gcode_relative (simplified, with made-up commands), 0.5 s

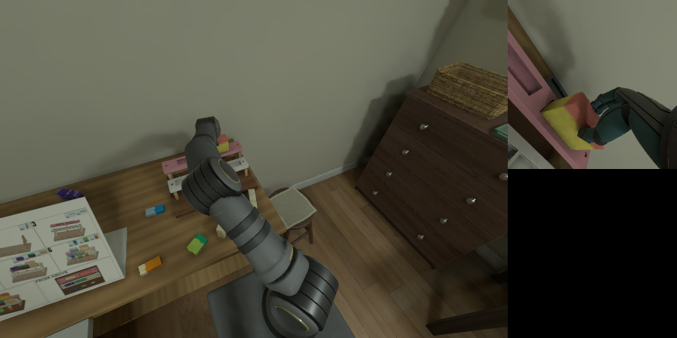R 687 -5 169, 14 -29 -95, 99 0 14, 26, tips 12 20 104, 20 58 105, 5 59 105. Base. Camera 13 127 735, 61 -28 -74, -41 -91 0

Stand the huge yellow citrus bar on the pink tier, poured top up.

G91 G1 X0.7 Y0.3 Z-0.2 A0.0 B0.0 C0.0 S11.1
M100 (thumb) 1.0 0.8 -0.6
M100 (middle) -0.5 0.8 1.4
